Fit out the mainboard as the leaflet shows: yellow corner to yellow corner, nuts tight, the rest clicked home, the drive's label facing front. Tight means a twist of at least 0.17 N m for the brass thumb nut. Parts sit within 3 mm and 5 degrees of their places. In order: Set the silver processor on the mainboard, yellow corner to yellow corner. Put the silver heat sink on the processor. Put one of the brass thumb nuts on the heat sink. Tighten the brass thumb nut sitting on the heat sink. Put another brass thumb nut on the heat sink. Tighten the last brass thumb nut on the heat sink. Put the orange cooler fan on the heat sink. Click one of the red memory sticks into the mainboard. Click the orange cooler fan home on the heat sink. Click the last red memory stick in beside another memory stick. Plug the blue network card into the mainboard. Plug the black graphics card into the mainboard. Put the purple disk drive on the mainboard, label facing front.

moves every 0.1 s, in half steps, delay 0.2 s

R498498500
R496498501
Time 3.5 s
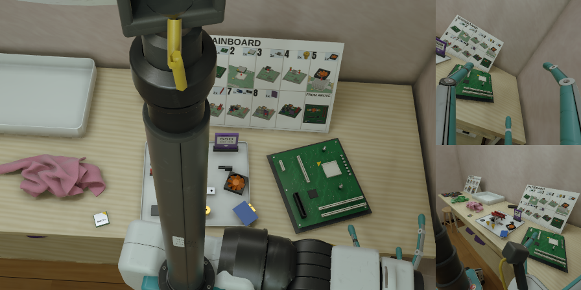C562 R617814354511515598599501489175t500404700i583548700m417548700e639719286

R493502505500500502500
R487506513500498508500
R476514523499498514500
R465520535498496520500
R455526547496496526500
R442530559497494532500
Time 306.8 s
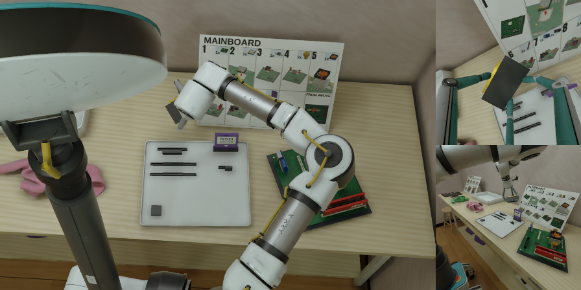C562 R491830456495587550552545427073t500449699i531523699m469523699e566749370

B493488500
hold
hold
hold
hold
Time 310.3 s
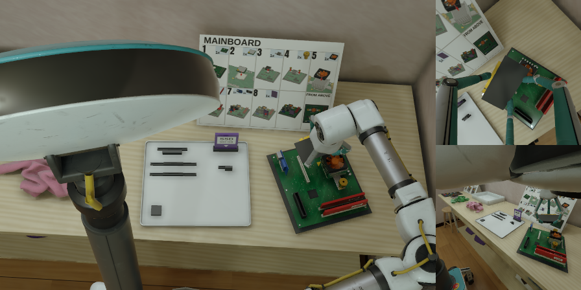C562 R586831421509596527533523408072t500449699i531523699m469523699e610757318

R565536484468504515500
R541530489479504510500
R522522493
R510512494496502501500
hold
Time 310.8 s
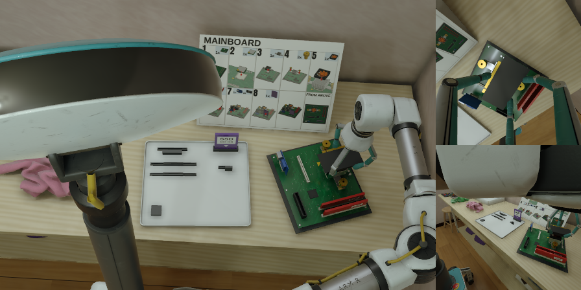C562 R600839416499600504528504404072t500449699i531523699m469523699e609761324

hold
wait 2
R497498497e500496502
R498502498502500498500
R499506496503500497500
R501508494505500497500
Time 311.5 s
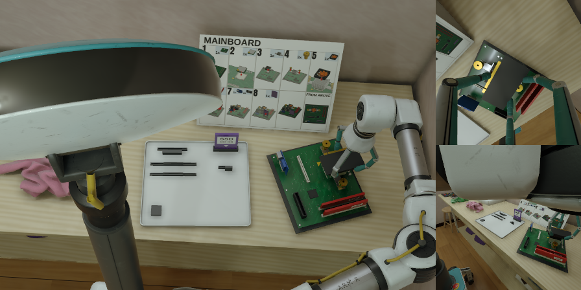C562 R602841416498600502527502404072t500449699i531523699m469523699e608762325

R501508494
R499506496
R498506498
R498504498
R498502498
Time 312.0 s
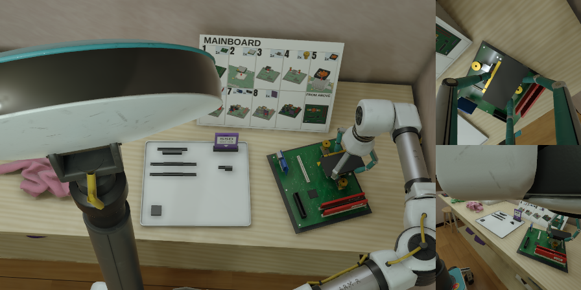C562 R602843415500600504528504404072t500449699i531523699m469523699e609762323

R497502497
hold
hold
R498498498
hold
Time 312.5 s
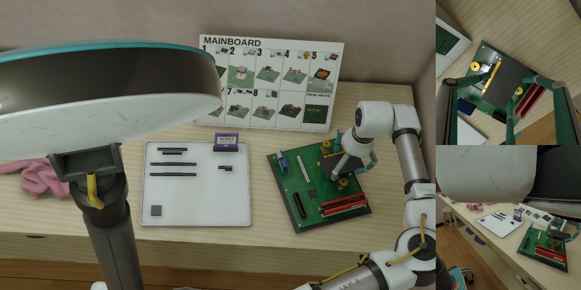C562 R602844415500600504528504404072t500449699i531523699m469523699e609762323

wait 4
R498496498
hold
hold
Rt500508499i497495499m503495499
Rt500501500i500499500m500499500
Rt500499500i501500500m499500500
Rt500499500i501501500m499501500
Rt500499500i502501500m498501500
Rt500498500i503501500m497501500
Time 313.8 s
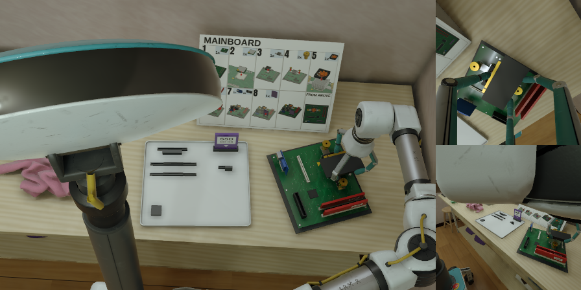C562 R603844415500600504528504404076t500447699i532524699m468524699e609762323

Rt500494500i511504500m490503500
Ri512503500m488503500
Rt500498501i509501501m490502501
Rt500503501i504499501m495500501
Rt500505500
R498490498t500505499
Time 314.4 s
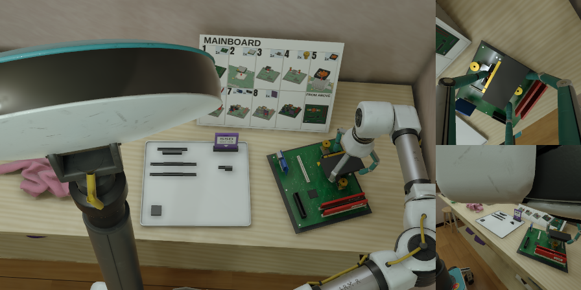C562 R603844415500600504528504404096t500441699i544528699m456527699e609762323

R499482496504500501500
R498472491510500502500t500501500
R500470484520500504500t500505501i496497500m504497500
R504472474533500509500t500501501i491494500m509494500
R506480462548500515500t500499500i490494500m510494500
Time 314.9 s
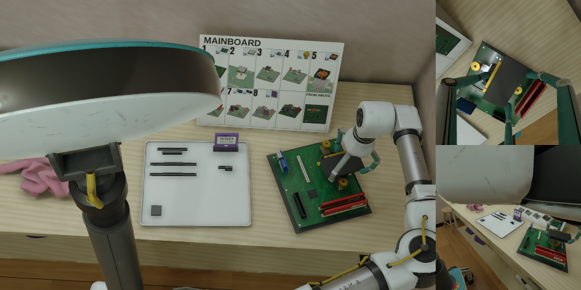C562 R603843415499600506527506404093t500447699i546527700m454527700e610762321

R510490453562500518500i490494500m510494500
R509500449571500520500i489494500m511494500
R507508448577500523500t500503500i498499500m502499500
R506516454579498524500t500510499i494497498m506496498
R505524460581498524500t500504500i497498500m503498500e473572328
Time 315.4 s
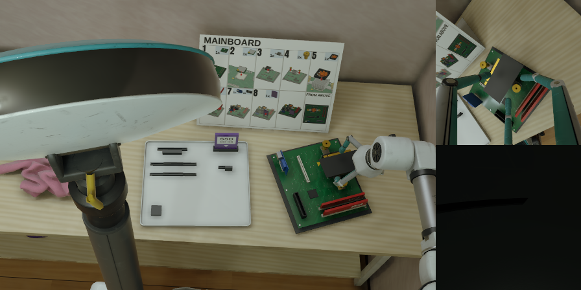C562 R604840410490592537526538411072t500447700i532518700m468519700e616771294

R505530466577500523500t500506500m504498500e464576357
R510534475573502520500t500508501e462588387
R509534486564504518500t500512500e462594420
R506534493548504513500t500512500e472568449
R503526497535502510500t500502499i495497499m505497499e486536479
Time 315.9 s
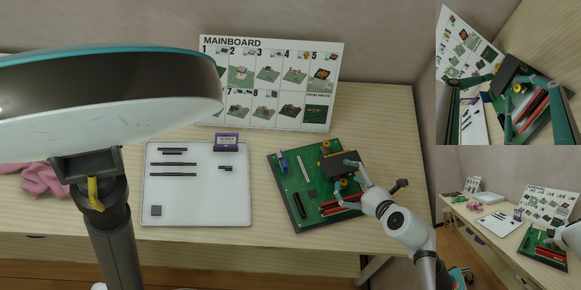C562 R603842406477563575518578440059t500455699i527516700m473516699e612786261

R502518498521502505500t500502500i499500500m500499500e494508489
R501510496t500503500i498499500m502499500
Rt500508499i494497499m506497499
Rt500501500i501501500m499501500
Rt500499500i503502500
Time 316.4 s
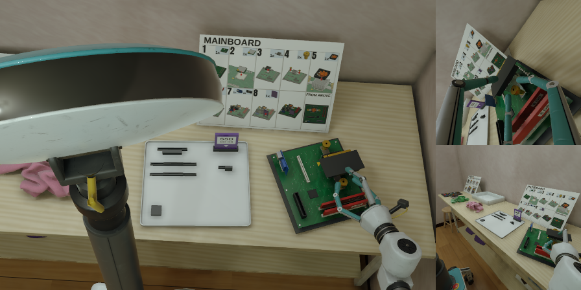C562 R604846406474537589510593465047t500468699i525514699m475514699e609793255

hold
R498496500
R497498505502502500500
R495502513
R491504523
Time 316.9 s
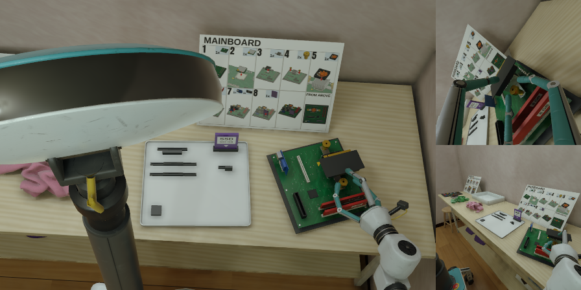C562 R605846406474536590510593466047t500470699i526515699m474515699e609793255

R490504528
R490502528
R491500523
R493498513
hold
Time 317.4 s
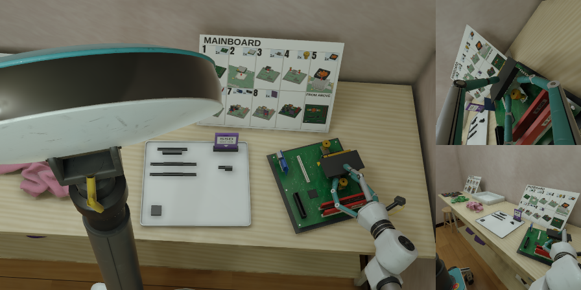C562 R604847410475535590510594466048t500470699i526515699m474515699e611790259

hold
Rt500503500i498498500m502499500
Rt500504500i496498500m504498500
Rt500504500i496498500
Rt500504500i496498500m503498500
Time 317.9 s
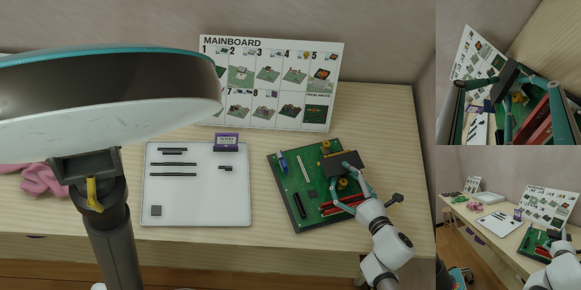C562 R603847412475535590510594466047t500470699i526515699m475515699e612789261

Rt500504500i496498500m503498500
Rt500504500i496498500m503498500
Rt500504500i496498500m503498500
Rt500504500i497498500m503498500
Rt500504500i497498500m503498500
